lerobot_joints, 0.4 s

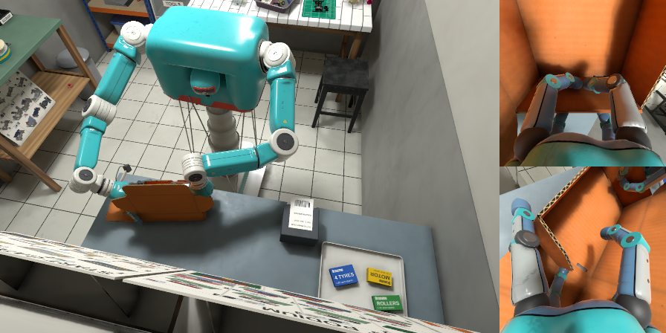R joints 62 24 -39 48 101 -82 2, 562 -82 819, -18 74 -65, 95 29 7, 126, tips 0 -83 119, 40 0 123, 0 86 116, -34 0 123. L joints 67 30 -56 83 70 -97 122, 499 117 812, -1 -1 -100, -46 -89 1, 11, tips 0 9 118, 10 0 118, 0 -16 119, -16 0 119. Torso joints 376. Base. Camera 903 414 1747, -52 -16 -84, -26 96 -2
{"right_j1.pos": 62.2, "right_j2.pos": 24.4, "right_j3.pos": -38.9, "right_j4.pos": 47.6, "right_j5.pos": 101.4, "right_j6.pos": -82.3, "right_j7.pos": 1.8, "right_grip.pos": 100, "right_thumb_x.pos": 0.0, "right_thumb_y.pos": -83.0, "right_thumb_z.pos": 118.8, "right_index_x.pos": 39.8, "right_index_y.pos": 0.0, "right_index_z.pos": 123.3, "right_middle_x.pos": 0.0, "right_middle_y.pos": 86.5, "right_middle_z.pos": 115.8, "right_ring_x.pos": -34.2, "right_ring_y.pos": 0.0, "right_ring_z.pos": 123.3, "left_j1.pos": 67.0, "left_j2.pos": 29.8, "left_j3.pos": -56.0, "left_j4.pos": 83.1, "left_j5.pos": 69.5, "left_j6.pos": -97.1, "left_j7.pos": 122.4, "left_grip.pos": 9, "left_thumb_x.pos": 0.0, "left_thumb_y.pos": 9.0, "left_thumb_z.pos": 118.4, "left_index_x.pos": 10.1, "left_index_y.pos": 0.0, "left_index_z.pos": 118.2, "left_middle_x.pos": 0.0, "left_middle_y.pos": -15.9, "left_middle_z.pos": 118.7, "left_ring_x.pos": -16.4, "left_ring_y.pos": 0.0, "left_ring_z.pos": 119.3, "t1.pos": 375.8, "forward.pos": 0.0, "left.pos": 0.0, "turn_left.pos": 0.0}

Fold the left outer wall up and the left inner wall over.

{"right_j1.pos": 61.9, "right_j2.pos": 23.8, "right_j3.pos": -38.9, "right_j4.pos": 46.2, "right_j5.pos": 101.6, "right_j6.pos": -82.4, "right_j7.pos": 1.0, "right_grip.pos": 100, "right_thumb_x.pos": 0.0, "right_thumb_y.pos": -94.4, "right_thumb_z.pos": 109.9, "right_index_x.pos": 39.5, "right_index_y.pos": 0.0, "right_index_z.pos": 123.3, "right_middle_x.pos": 0.0, "right_middle_y.pos": 98.4, "right_middle_z.pos": 106.1, "right_ring_x.pos": -22.4, "right_ring_y.pos": 0.0, "right_ring_z.pos": 124.4, "left_j1.pos": 66.8, "left_j2.pos": 29.4, "left_j3.pos": -56.2, "left_j4.pos": 82.4, "left_j5.pos": 69.3, "left_j6.pos": -96.4, "left_j7.pos": 122.1, "left_grip.pos": 0, "left_thumb_x.pos": 0.0, "left_thumb_y.pos": -4.2, "left_thumb_z.pos": 109.4, "left_index_x.pos": -11.4, "left_index_y.pos": 0.0, "left_index_z.pos": 102.7, "left_middle_x.pos": 0.0, "left_middle_y.pos": 6.6, "left_middle_z.pos": 104.2, "left_ring_x.pos": 7.6, "left_ring_y.pos": 0.0, "left_ring_z.pos": 103.8, "t1.pos": 375.2, "forward.pos": 0.0, "left.pos": 0.0, "turn_left.pos": 0.0}
